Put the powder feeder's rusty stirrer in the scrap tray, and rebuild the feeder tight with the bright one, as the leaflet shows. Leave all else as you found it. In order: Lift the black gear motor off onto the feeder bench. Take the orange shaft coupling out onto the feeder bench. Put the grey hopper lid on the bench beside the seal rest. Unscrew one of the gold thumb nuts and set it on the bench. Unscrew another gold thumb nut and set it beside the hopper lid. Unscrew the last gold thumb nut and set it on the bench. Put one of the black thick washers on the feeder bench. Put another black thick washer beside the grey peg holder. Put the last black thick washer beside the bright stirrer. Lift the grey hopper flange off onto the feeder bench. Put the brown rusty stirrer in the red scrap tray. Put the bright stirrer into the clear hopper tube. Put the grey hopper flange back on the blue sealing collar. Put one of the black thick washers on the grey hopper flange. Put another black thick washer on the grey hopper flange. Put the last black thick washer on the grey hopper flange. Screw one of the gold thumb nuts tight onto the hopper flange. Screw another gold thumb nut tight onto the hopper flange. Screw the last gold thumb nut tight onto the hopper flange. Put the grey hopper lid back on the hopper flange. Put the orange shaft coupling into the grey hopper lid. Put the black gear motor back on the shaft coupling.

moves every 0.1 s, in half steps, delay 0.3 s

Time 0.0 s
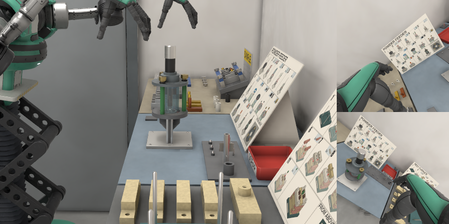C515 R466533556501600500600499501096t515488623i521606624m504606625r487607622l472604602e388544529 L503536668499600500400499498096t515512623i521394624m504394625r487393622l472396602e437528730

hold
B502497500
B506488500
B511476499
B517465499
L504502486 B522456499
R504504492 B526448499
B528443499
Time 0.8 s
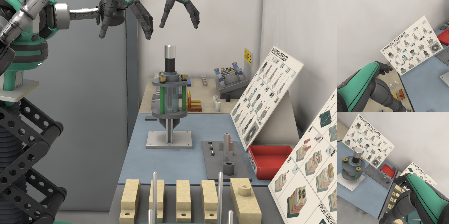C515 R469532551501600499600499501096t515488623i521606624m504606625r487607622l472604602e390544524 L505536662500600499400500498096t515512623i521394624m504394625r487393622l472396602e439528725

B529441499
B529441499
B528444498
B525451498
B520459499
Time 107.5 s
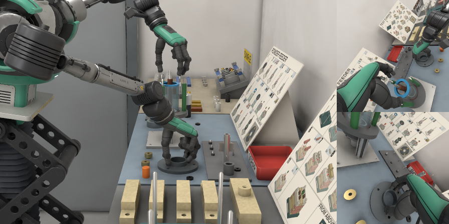C515 R504615550500600500587500550042t515516624i524573625m506573625r490543556l478542551e431534478 L497564603500600500419500559062t515492624i523415626m506415625r490460566l478461559e447505697

Rt500499500i500502500m500502500 L500530497
R500498500t500498500i500502500m500503500 L500524500t500497500i500502500m500503500
R499486498t500495500i500508500m500508500r500499502l500499501 L500514500t500495500i500505500m500505500
R499468498i500508500m500509500r500497503l500500503 Lt500495500m500505500
R500448500t500498500m500506500r500498506l500499504 Lt500501500i500505500m500505500
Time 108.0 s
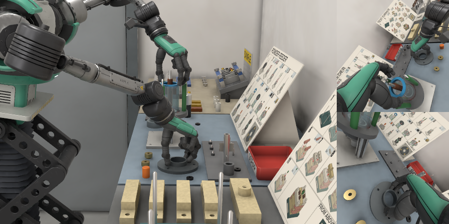C515 R504615550500600500587500550047t515513625i524575625m506575625r490543556l478542551e431534478 L498573603500600500419500559062t515492624i523415626m506415625r490460566l478461559e449508696

R500436500r500499504l501497504 Lt500501500i500505500m500505500
R500442500t500501500l501498505 Li500505500m500505500
R498458501r500500502 Li500505500m500501500
R501478502r500500502 Lt500495500i500501500m500501500
Rr500500502l500500502 Lt500490500i500502500m500503499r500500498l501500498
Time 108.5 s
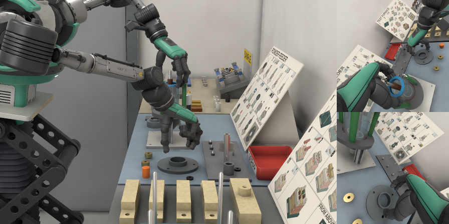C515 R504604549500600500587500550059t515509625i524583625m506584625r490541561l478539556e429532477 L497574603500600500419500559054t515491624i524422626m506422626r490460566l478461559e450509696

Rr500500502 Lt501488500m500504499r500500497
Rr500500502 Li499505499m500505498l501500497
Rr500500502 Lm500505499r500500497
L500498500r500500497l501500497
L500496500r500500497
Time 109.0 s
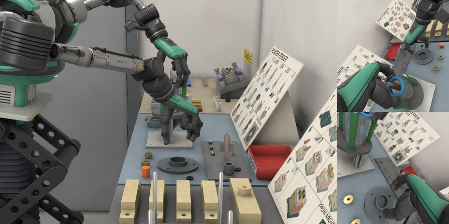C515 R504600550500600500587500550059t514510625i524583625m506584625r490540564l479539560e428530476 L498574603500600500419500559052t515489625i524422626m506422625r490460564l479461558e450509696

L500490500
L500484500t500490499r500500497l500500498
L500480500
L500484500
Lr500499498l500499499
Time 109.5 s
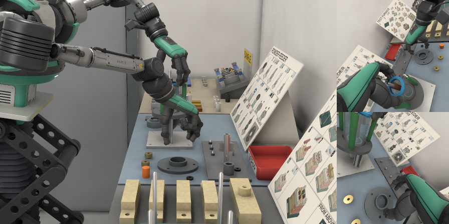C515 R504600550500600500587500550059t514510625i524583625m506584625r490540566l479539560e428530476 L498573603500600500419500559052t515490625i523423625m506423625r490460560l480461554e450509696

hold
hold
Ri499501500m500499500 Lr499499499l500499499
Rt500495501i497507501m500489497
Rt501487500i495515500m499468479
Rt501482499i494519499m500463460 Lr500498499l500499499
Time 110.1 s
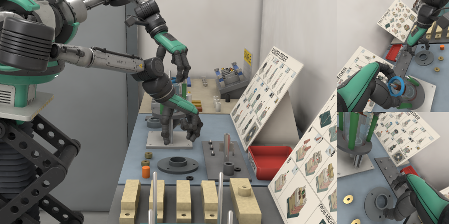C515 R504600550500600500587500550059t514510625i524583625m506584625r490540566l479539560e428530476 L498570603500600500419500559052t515490624i523423625m506423625r491459557l479460552e449508696

Rt501484498i494515498m501475456
Rt500490498m501491475
Rm501498491
Rm500500495
Rm500500496
